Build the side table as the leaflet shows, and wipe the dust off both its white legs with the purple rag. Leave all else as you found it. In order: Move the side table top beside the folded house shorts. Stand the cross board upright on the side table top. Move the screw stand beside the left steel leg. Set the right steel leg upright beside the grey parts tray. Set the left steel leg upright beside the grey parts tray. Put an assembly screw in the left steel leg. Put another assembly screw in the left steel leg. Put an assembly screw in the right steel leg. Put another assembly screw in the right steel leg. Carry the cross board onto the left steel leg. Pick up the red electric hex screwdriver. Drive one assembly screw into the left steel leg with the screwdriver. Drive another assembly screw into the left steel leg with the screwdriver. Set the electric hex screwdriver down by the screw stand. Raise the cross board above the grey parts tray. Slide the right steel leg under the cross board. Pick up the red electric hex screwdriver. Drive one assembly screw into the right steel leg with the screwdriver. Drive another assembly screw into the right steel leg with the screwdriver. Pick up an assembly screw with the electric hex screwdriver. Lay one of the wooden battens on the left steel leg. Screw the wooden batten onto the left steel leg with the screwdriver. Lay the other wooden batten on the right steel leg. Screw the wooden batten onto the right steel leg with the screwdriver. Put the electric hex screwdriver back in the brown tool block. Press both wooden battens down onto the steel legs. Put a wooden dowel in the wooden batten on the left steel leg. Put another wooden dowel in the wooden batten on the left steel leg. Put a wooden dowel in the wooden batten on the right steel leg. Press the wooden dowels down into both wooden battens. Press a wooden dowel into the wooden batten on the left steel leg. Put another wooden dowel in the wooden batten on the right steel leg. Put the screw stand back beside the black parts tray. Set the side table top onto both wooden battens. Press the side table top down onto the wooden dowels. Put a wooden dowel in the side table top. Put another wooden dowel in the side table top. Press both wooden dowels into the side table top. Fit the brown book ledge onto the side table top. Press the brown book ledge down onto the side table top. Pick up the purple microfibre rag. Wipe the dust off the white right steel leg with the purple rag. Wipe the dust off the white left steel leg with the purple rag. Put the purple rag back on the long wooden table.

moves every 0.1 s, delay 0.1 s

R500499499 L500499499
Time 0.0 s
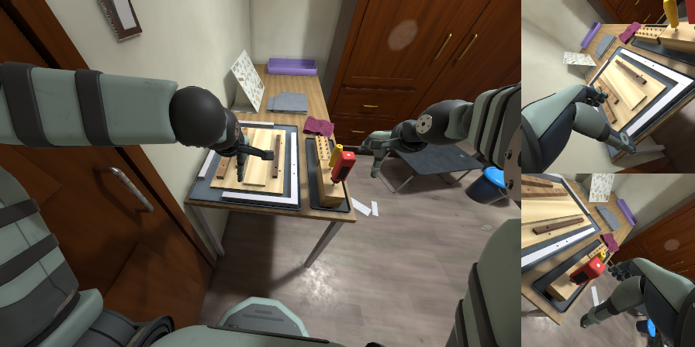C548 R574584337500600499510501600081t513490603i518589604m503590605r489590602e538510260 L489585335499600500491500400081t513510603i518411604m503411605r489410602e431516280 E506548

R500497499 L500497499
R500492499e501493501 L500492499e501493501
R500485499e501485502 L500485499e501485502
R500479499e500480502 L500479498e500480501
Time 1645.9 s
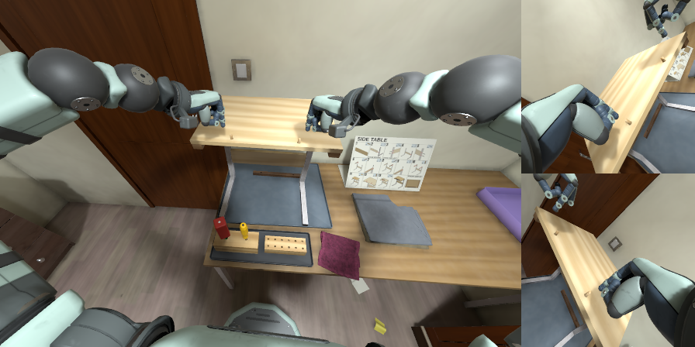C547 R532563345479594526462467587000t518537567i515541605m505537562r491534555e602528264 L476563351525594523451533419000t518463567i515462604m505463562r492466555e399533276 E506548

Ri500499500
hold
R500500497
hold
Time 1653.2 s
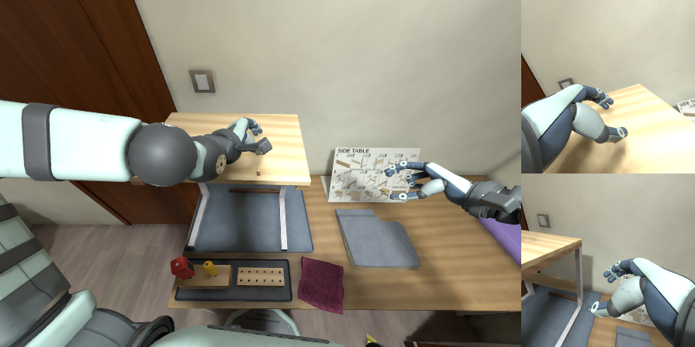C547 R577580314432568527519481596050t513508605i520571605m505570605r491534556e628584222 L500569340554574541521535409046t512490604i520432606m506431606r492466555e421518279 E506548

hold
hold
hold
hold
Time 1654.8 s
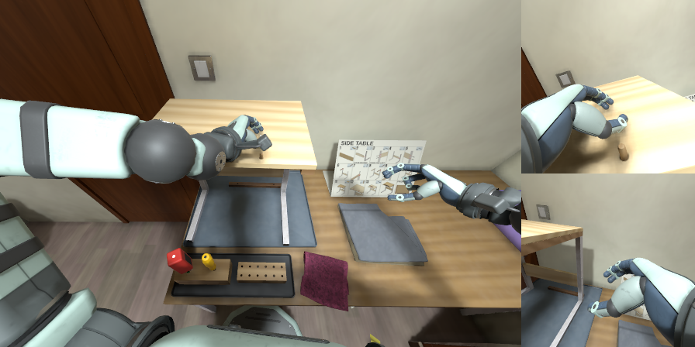C547 R578582316432568527519481596050t513508605i520571605m505570605r491534556e628585225 L501566341556571542522536409031t528475600i520432606m507430605r492466555e421519281 E506548

R502502507e500501501 L502502507499500500500t483521504i500502499m499504500e499503498
Re501492502 L502501508498500501500t476525504i500502500e501496501
L502507507500500501500t476527501m498505500e505496504
R499501499 Lt477521498m499501500
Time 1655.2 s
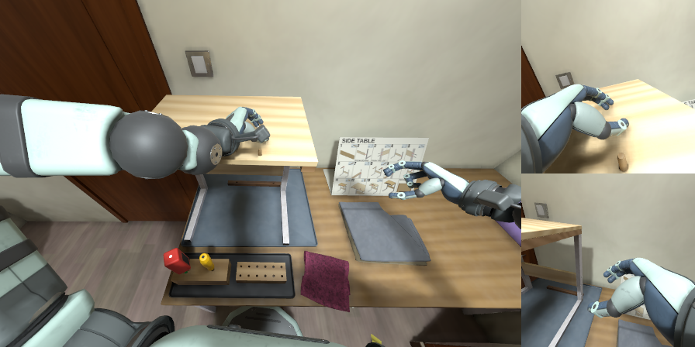C547 R578581316432568527519482596050t513508605i520571605m505570605r491534556e628584223 L501562340558569542522536410035t523482604i520433605m506434605r492466555e418519277 E506548

Lt475522498
Lt473522498
L499513501t472523497
L499511501t471524495
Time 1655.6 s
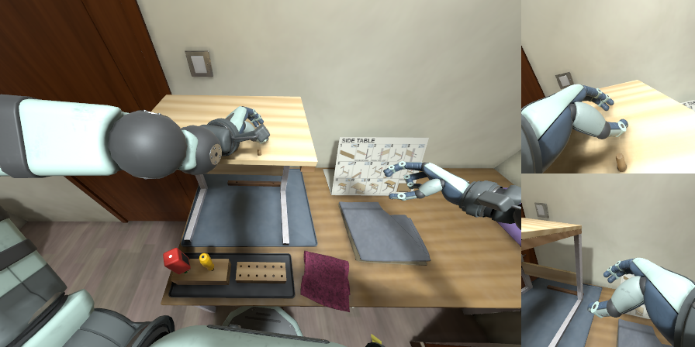C547 R578581316432568527519481596050t513508605i520571605m505570605r491534556e628584223 L501562340558569543523536410035t519482604i520434606m505434605r492466555e418519278 E506548

L498507501t470524494
L498501500t471524493
L499496494498502504500
L502492486498506504500
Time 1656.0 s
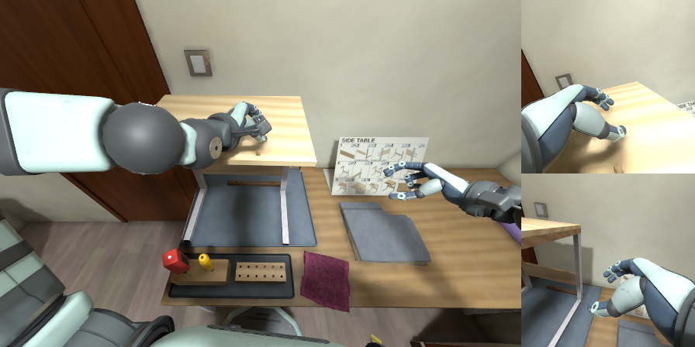C547 R578581315432568527519482596050t513508605i520571605m505570605r491534556e627583222 L501558339558571541521535409045t505491604i520434606m505434605r492466555e418518275 E506548

L509491474497511505500t485515494
L517490464495516506500t494508496e492503499
L522489457494519506500t502503499e492505502
L523488452493520505500t508503501
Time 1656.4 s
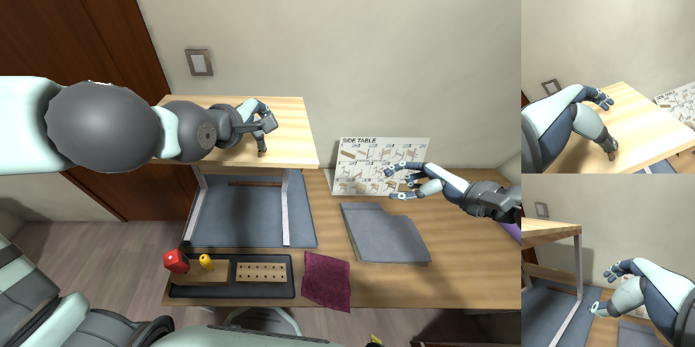C548 R578581315432568527519482596050t513508605i520571605m505570605r491534556e628583222 L507555327559577526503530405053t492500600i520434606m505434605r492466555e416518273 E506548

L523486452493520505500t516489505
L522486455493520505500t516488504
L520488459493519505500t512490503
L519489463494518505500
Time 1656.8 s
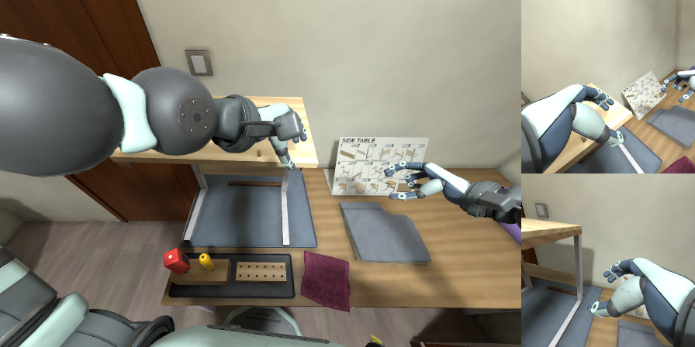C547 R578581315432568527519481596050t513508605i520571605m505570605r491534556e628584223 L519549305556583497469518406044t510490604i520434606m505434605r492466555e416517272 E506548

L514492471496514504500
L508495482497508502500
L502497491
L499499497
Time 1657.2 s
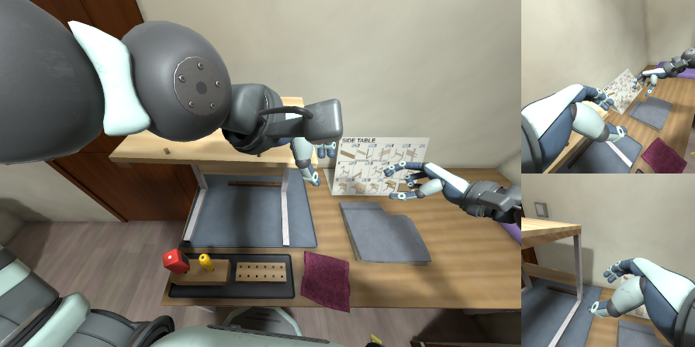C547 R578581315432568527519482596050t513508605i520571605m505570605r491534556e627584223 L523546296551585486456512411042t512488605i520434606m505434605r492466555e418515271 E506548

hold
hold
hold
hold
R499500499 L498501498
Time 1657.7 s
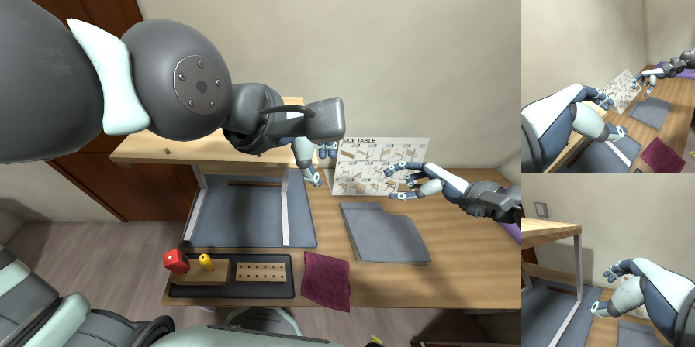C547 R578581315432568527519482596050t513508605i520571605m505570605r491534556e628584222 L523546296551585486456512411042t512488605i520434606m505434605r492466555e418515271 E506548

R499504499e500505500 L498504498e500506504
R498510499e500511500 L498510499e501513504
R498517499e500517500 L499517500e501518501
R499522499e500522500 L499523499e500521501
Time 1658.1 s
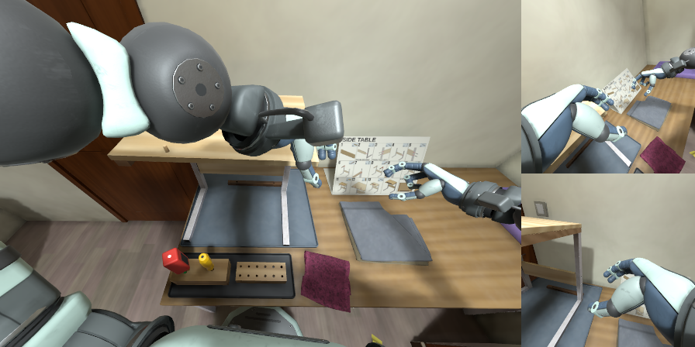C547 R578581315432568527519482596050t513508605i520571605m505570605r491534556e628585222 L523547296552585486456512411042t512488605i520434606m505434605r492466555e418517272 E506548

R499525499e500524499 L499526499e500522502
R499524499e500523499 L499524499e500522501
R499522499e500522499 L498522499e500522500
R499520498e500521500 L498521499e500521500
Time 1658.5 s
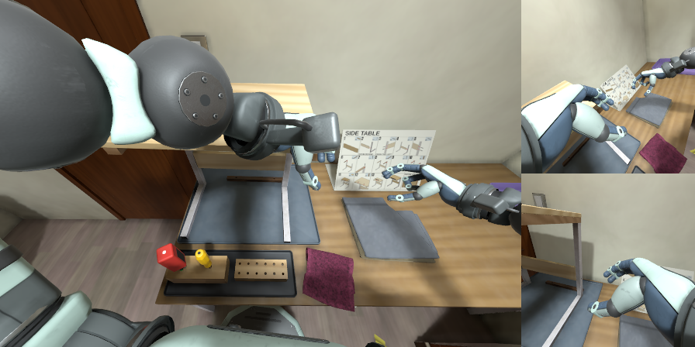C547 R578583315432568527519482596050t513508605i520571605m505570605r491534556e627586222 L523548296552585486456512411042t512488605i520434606m505434605r492466555e418517272 E506548

R498519498e500520500 L498520499e500520501
R498519499e500519500 L499519499e500520501
R499519499e500519501 L499518499e501520500
R499519499e500520501 L499519499e501520500
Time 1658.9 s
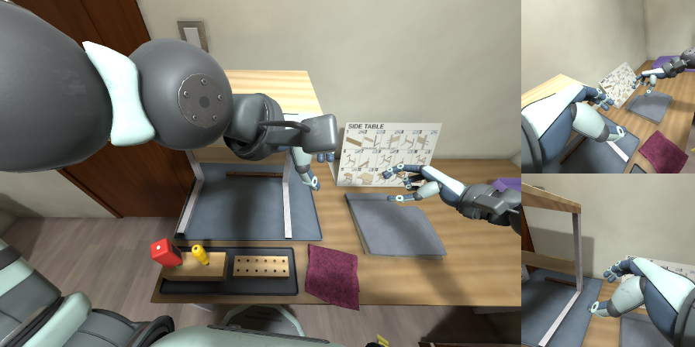C547 R578583315432568527519482596050t513508605i520571605m505570605r491534556e627586222 L523548297552585486456512411042t512488605i520434606m505434605r492466555e418517272 E506548

R499519499e500520501 L499520498e500520500
R499519499e500520501 L499520498e500521500
R499517499e500519501 L498517499e500521500
R499512499e501515502 L498512499e501519499
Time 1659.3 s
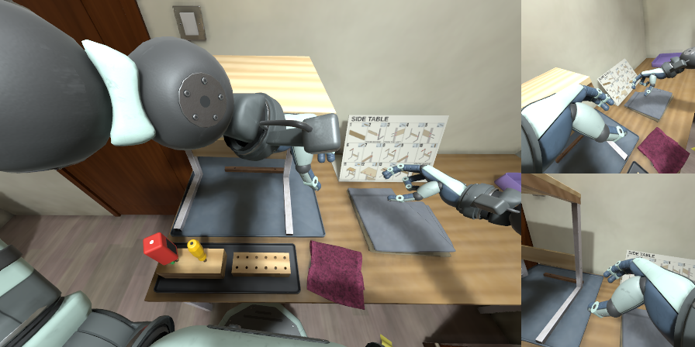C547 R578583315432568527519482596050t513508605i520571605m505570605r491534556e627585222 L523548296552585486456512411042t512488605i520434606m505434605r492466555e418516272 E506548

R499506499e501508502 L499506499e501511499
Le501503500
hold
hold
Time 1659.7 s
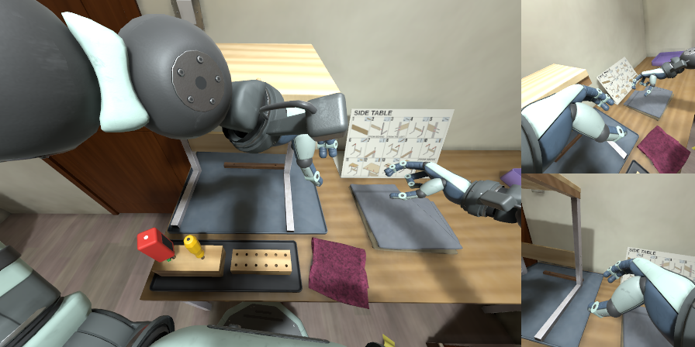C547 R578581315432568527519482596050t513508605i520571605m505570605r491534556e628583222 L523546296552585486456512411042t512488605i520434606m505434605r492466555e419516272 E506548

hold
L498504501
L498510504
L498522511500498500500
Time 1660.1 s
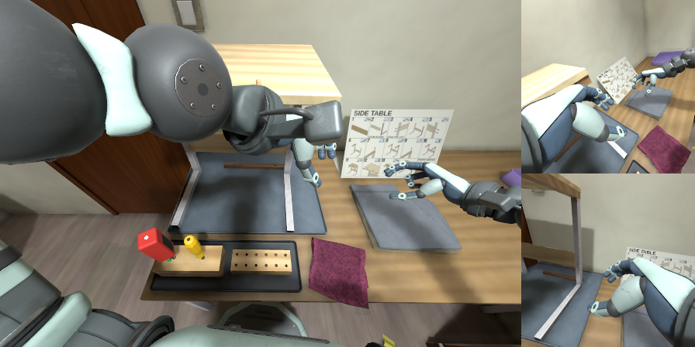C547 R578581315432568527519482596050t513508605i520571605m505570605r491534556e628584223 L523548297552585486456512411042t512488605i520434606m505434605r492466555e418516273 E506548

L498534517500496501500
L497542521500496501500
L497546522501496500500
R498499499 L497547523501495500500
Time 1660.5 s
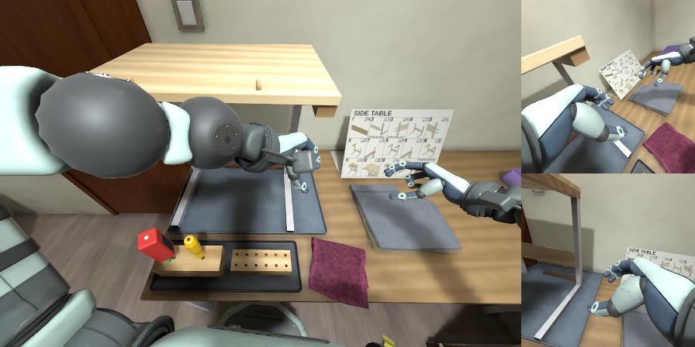C547 R578581315432568527519482596050t513508605i520571605m505570605r491534556e627583222 L522566306551585489461512409042t512488605i520434606m505434605r492466555e420520280 E506548

R498499499 L496545524501494500500
L492542526501493500500
L487540529502492499500e500520524
L483536532503491498500e496523522
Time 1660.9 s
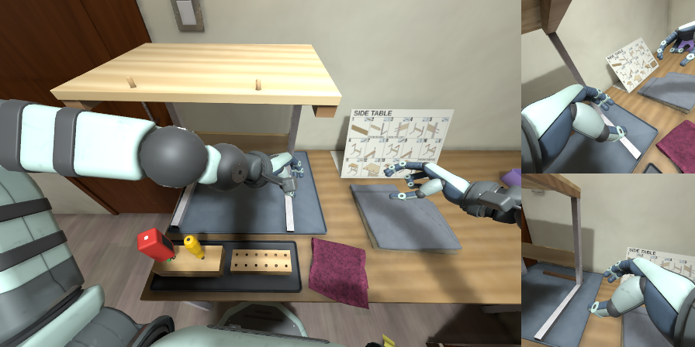C547 R578581315432568527519482596050t513508605i520571605m505570605r491534556e627583222 L520583317552585495469513406042t512488605i520434606m505434605r492466555e422524287 E506548

L480534533504490498500e494524519
L479533534504490498500
L479533534504489498500
L479533534505489498500
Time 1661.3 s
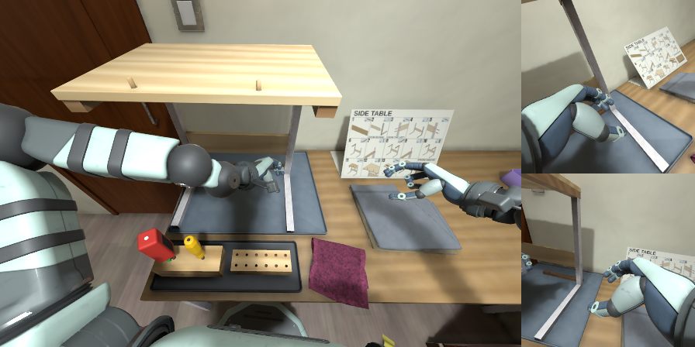C547 R578581315432568527519482596050t513508605i520571605m505570605r491534556e628584222 L511600334554584509486519403042t512488605i520434606m505434605r492466555e419538297 E506548

L479533534505489498500
L479533535504489498500
L480533534504490498500
L481530532504490498500
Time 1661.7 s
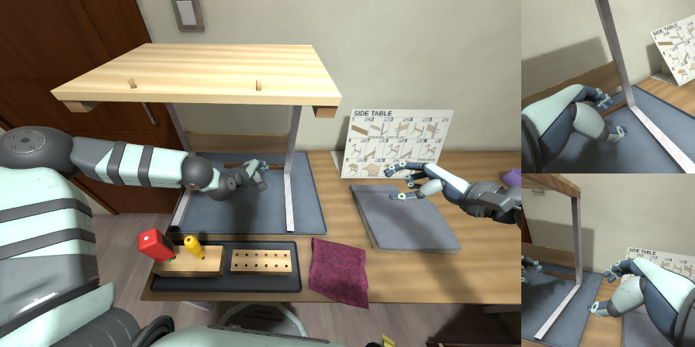C548 R578581315432568527519482596050t513508605i520571605m505570605r491534556e628584222 L504613348554582521500525403042t512488605i520434606m505434605r492466555e416547301 E506548

L482527528503491498500
L488518519502494499500
L493510510502497499500
hold
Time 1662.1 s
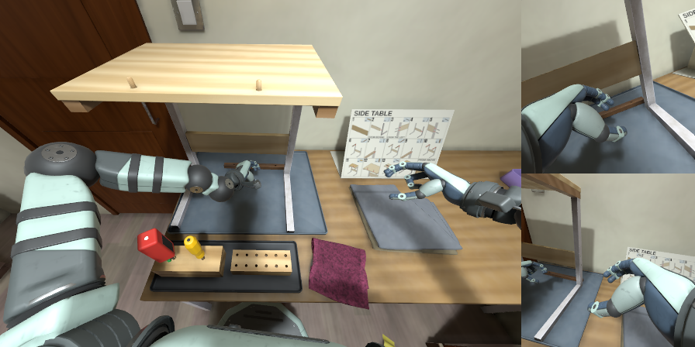C548 R578581315432568527519482596050t513508605i520571605m505570605r491534556e628584222 L497623359553579530511529405042t512488605i520434606m505434605r492466555e415558304 E506548

hold
hold
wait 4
L499499500
hold
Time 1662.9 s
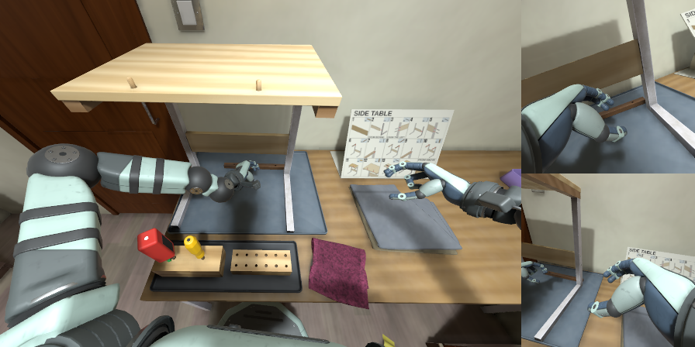C548 R578581315432568527519482596050t513508605i520571605m505570605r491534556e628584222 L497624359553579531511529405042t512488605i520434606m505434605r492466555e415558304 E506548

hold
hold
L498502501500499500500
L496506504501498499500
L491515510503497497500
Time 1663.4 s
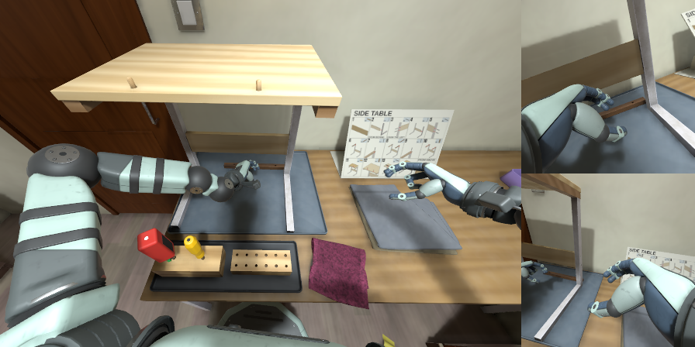C548 R578581315432568527519482596050t513508605i520571605m505570605r491534556e628584222 L497624360553579531512529405042t512488605i520434606m505434605r492466555e415559305 E506548

L485523515505496496500
L480528519506495496500
L480530521506494496500e501529505
L482528522506495496500
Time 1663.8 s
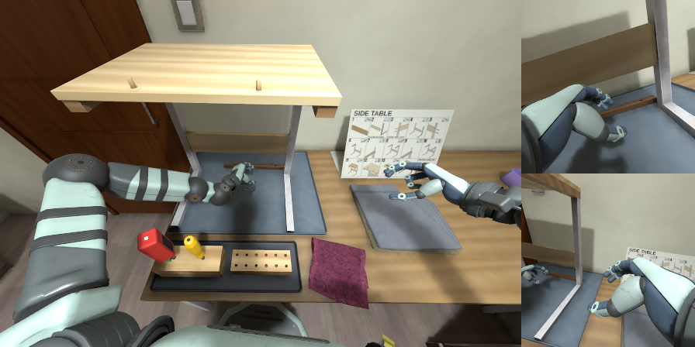C548 R578581315432568527519482596050t513508605i520571605m505570605r491534556e628584222 L491635368554574540520535408042t512488605i520434606m505434605r492466555e414569306 E506548

L484525523505496496500
L490518525
L494512526
L496507525499500499500
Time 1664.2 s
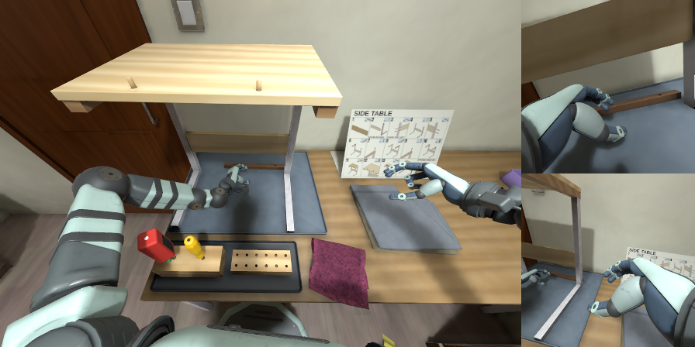C548 R578581315432568527519482596050t513508605i520571605m505570605r491534556e628584222 L485645379555569546526539411042t512488605i520434606m505434605r492466555e418577309 E506548

L497505522499501499500
L498503515
L499501508
hold
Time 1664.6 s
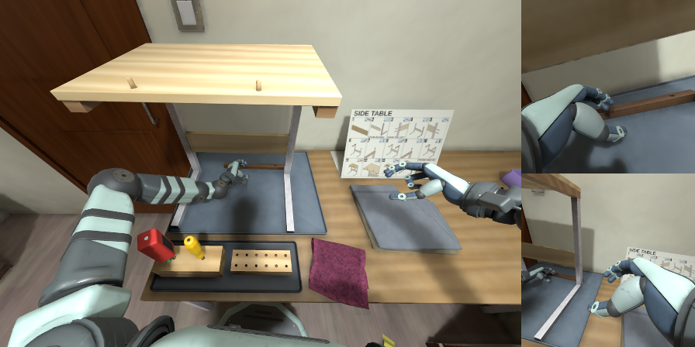C548 R578581315432568527519482596050t513508605i520571605m505570605r491534556e628584222 L485647387556569545525537411042t512488605i520434606m505434605r492466555e421579310 E506548

hold
hold
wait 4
L499500501499500500500
L499500504
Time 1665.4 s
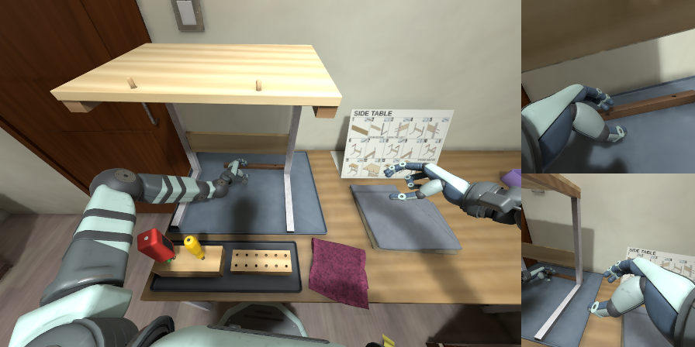C548 R578581315432568527519482596050t513508605i520571605m505570605r491534556e628584222 L484647388556570545525537411042t512488605i520434606m505434605r492466555e421579310 E506548

L499500510499501500500
L499501515498503500500
L499502517497503501500
L498502518496503501500
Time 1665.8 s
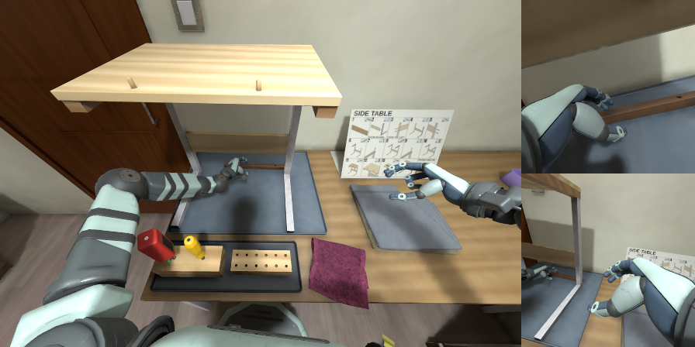C548 R578581315432568527519482596050t513508605i520571605m505570605r491534556e628584222 L484648393557571542523535409042t512488605i520434606m505434605r492466555e423580310 E506548

L499504516494505502500
L499506513493506503500
L499506509493506503500
L499506505493505503500
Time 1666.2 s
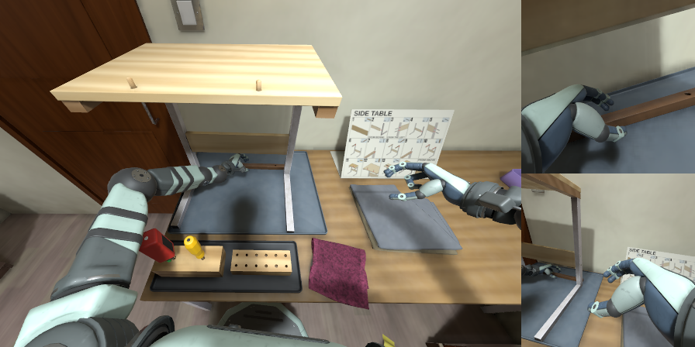C548 R578581315432568527519482596050t513508605i520571605m505570605r491534556e628584222 L484651400557577529514526404042t512488605i520434606m505434605r492466555e429581312 E506548

L499504502496503502500
L499502500498501501500
hold
hold
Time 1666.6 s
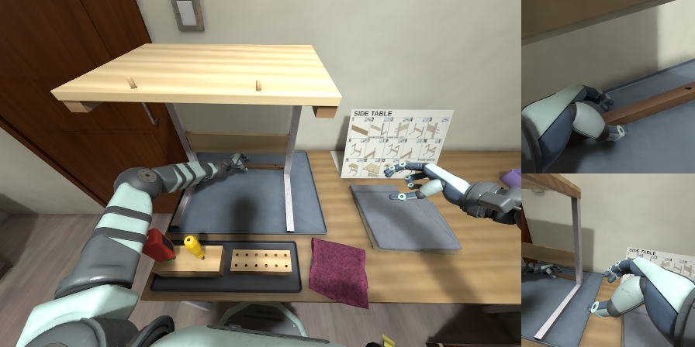C547 R578581315432568527519481596050t513508605i520571605m505570605r491534556e628584222 L484652400557579523511521403041t514488605i520434606m505434605r492466555e430581313 E506548

hold
Lt498500499
hold
Lt497500499
Lt497500500
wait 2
L499501500498502501500t499497500i500504499m500503500
L499501500495504501500t499495500i500505500m500505500
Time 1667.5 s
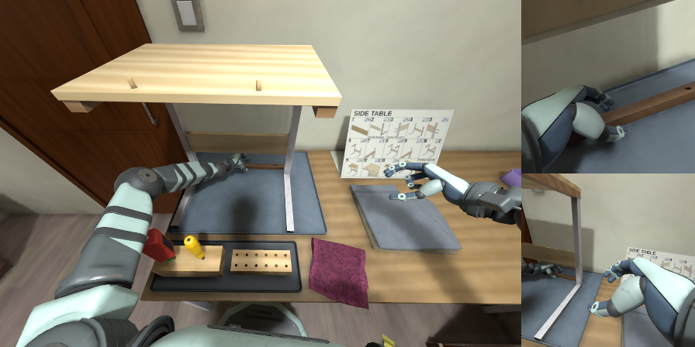C547 R578581315432568527519482596050t513508605i520571605m505570605r491534556e628584222 L484652400556580522509520402040t513487604i520434605m505434605r492466555e431581313 E506548

L499500500495504500500i500505500
L498499500495503500500t499496500i500505500m500505500
L499499500497502500500t500497500i500505500m500505500
Lt500497500i500505500m500505500
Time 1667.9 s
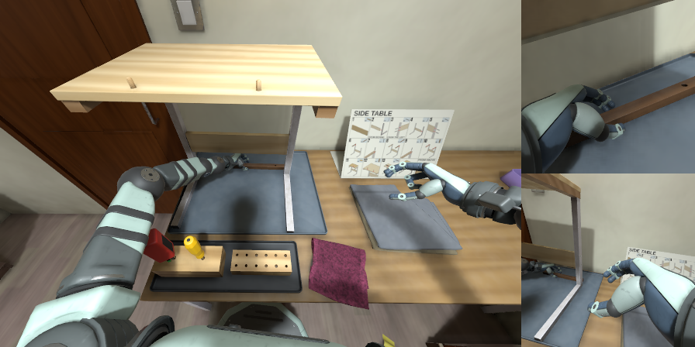C548 R578581315432568527519482596050t513508605i520571605m505570605r491534556e628584222 L484653400557581513505513401029t513482604i520441605m505441605r492466555e432581313 E506548

Lt500497500i500505500m500505500
Lt500497500i500505500m500505500
L499499499t500496500i500505500m500505500
Lt500496500i500505500m500505500
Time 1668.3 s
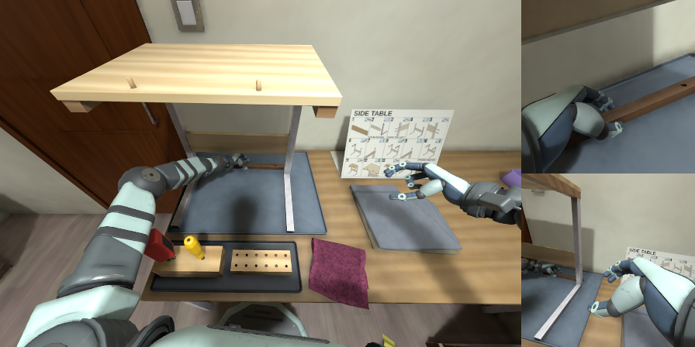C548 R578581315432568527519482596050t513508605i520571605m505570605r491534556e628584222 L484652400557581513504513401020t513480604i520447606m505447605r492466555e432581313 E506548

Lt500499500i500501500m500501500
Lt502480494i498510496m500508496r500500499
Lt504462482i497518491m499517490r500500498
Lt507453470i496525487m499523486r500500497
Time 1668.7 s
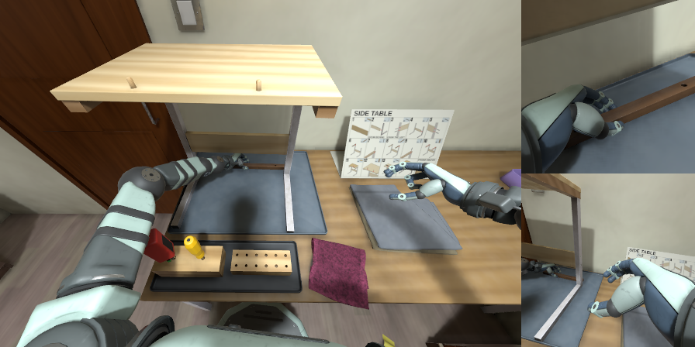C548 R578581315432568527519482596050t513508605i520571605m505570605r491534556e628584222 L484652400557581513504513401016t513478604i520449605m504448605r492466554e432581313 E506548

Lt507455471i496524488
Lt508454470i495525487m502523486r500500498
Li496526487r500500498
Lt507455470r500500498
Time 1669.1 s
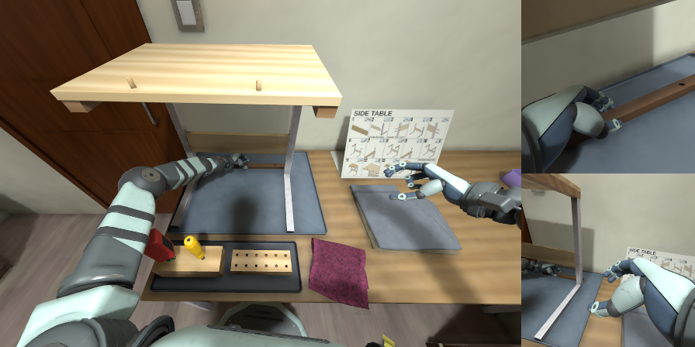C548 R578581315432568527519482596050t513508605i520571605m505570605r491534556e628584222 L484652400557581513504513401015t513476604i520449605m504449604r492466551e432581313 E506548

hold
L499499499501500500500r500499498
L498498498502499500500
L495496498504497500500
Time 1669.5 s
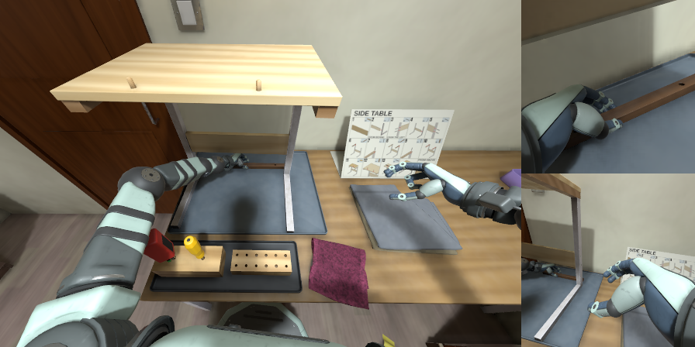C548 R578581315432568527519482596050t513508605i520571605m505570605r491534556e627584222 L484652400557581514505514401015t513476604i520448605m504448604r492466549e432581313 E506548

L492495498505496500500r500499498
L487495498505496499500
L483496497504497499500
L481497495503498500500
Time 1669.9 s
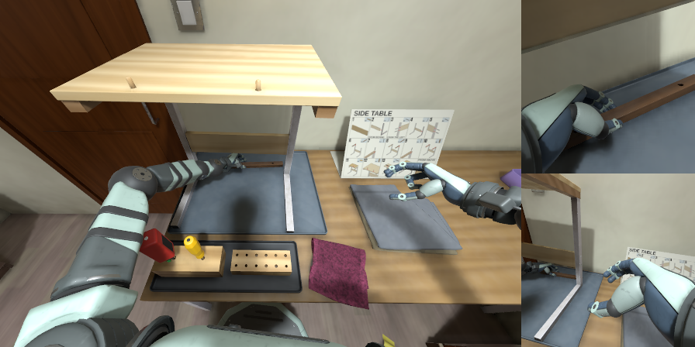C548 R578581315432568527519482596050t513508605i520571605m505570605r491534556e627584222 L480651400556580522510520403015t513476604i520449605m504449604r491465548e428580312 E506548

L483497491502499500500
L488498484e481497493
L492497476501499499500
L495496471
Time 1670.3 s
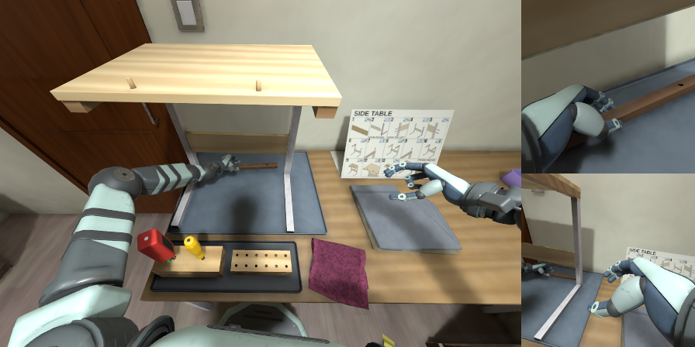C548 R578581315432568527519482596050t513508605i520571605m505570605r491534556e628584222 L473650393556579526512523403015t513476604i520449605m504449604r491464547e418577308 E506548

L497495469501500499500
L498493468
L498491466
L498489467500500500500
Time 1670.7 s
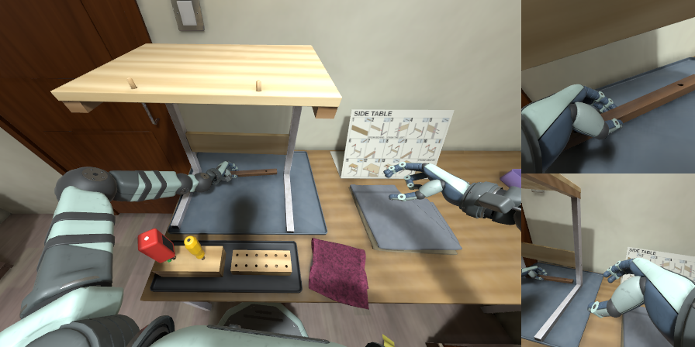C548 R578581315432568527519482596050t513508605i520571605m505570605r491534556e628584222 L473648382556578527512524404015t513476604i520449605m504449604r491465547e412573305 E506548

L499488470
L499492479
L500495489
L500498495
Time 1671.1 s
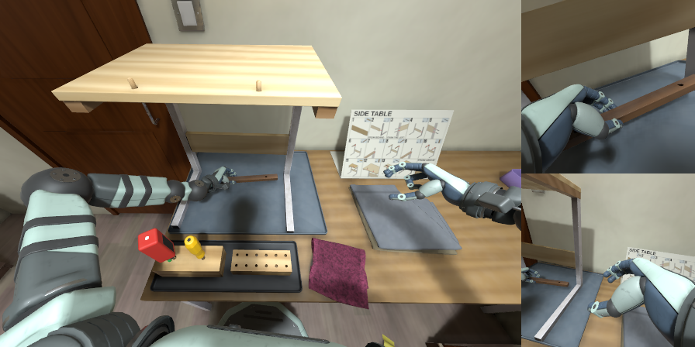C547 R578581315432568527519481596050t513508605i520571605m505570605r491534556e628584222 L472644371556579527512524404015t513476604i520449605m504449604r491465547e405569301 E506548

hold
hold
hold
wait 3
L501495497
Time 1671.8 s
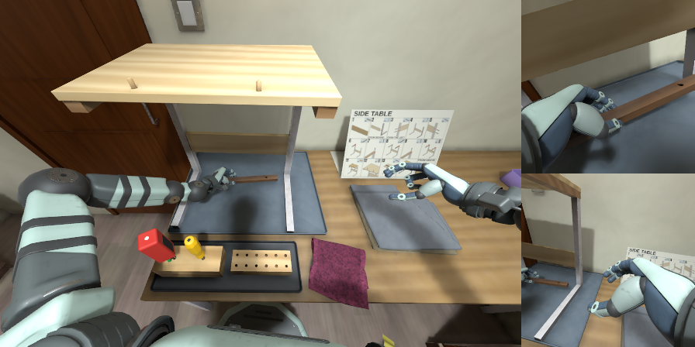C548 R578581315432568527519482596050t513508605i520571605m505570605r491534556e628584222 L472644370556579526512524404015t513476604i520449605m504449604r491465547e404569300 E506548

L503490494500501500500
L508478489499502500500
L514467482498503500500
L518458478498505500500
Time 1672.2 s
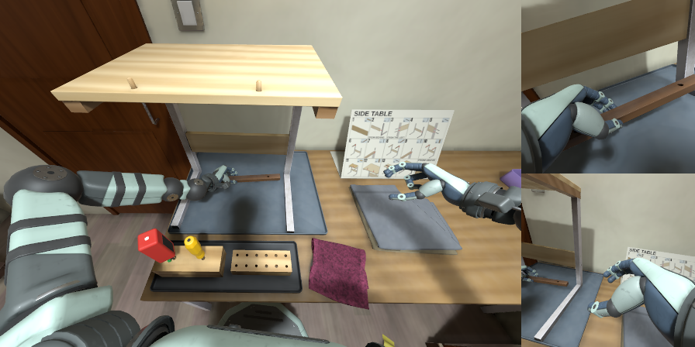C548 R578581315432568527519482596050t513508605i520571605m505570605r491534556e628584222 L476635366556579524510523403015t513476604i520449605m504449604r491465547e403562297 E506548

L519455477498505500500e496474488
L518454477498505501500
L518455476498505501500
L520455476499505500500
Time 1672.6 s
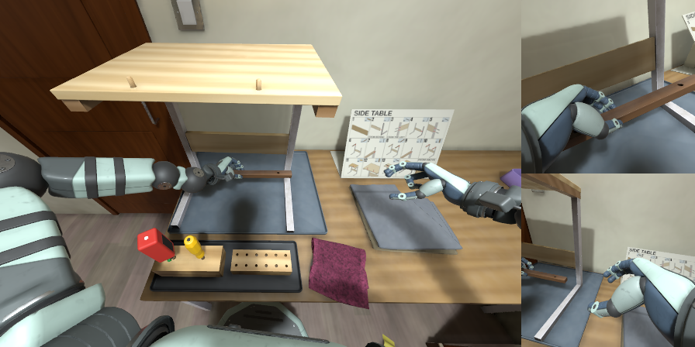C548 R578581315432568527519482596050t513508605i520571605m505570605r491534556e628584222 L484615356557580518502520402015t513476604i520449605m504449604r491465547e402550292 E506548

L520455476499505500500t506455470i496526486m499523487r500499499
L520455476499505501500
L519456475498505501500
L518459477498505501500
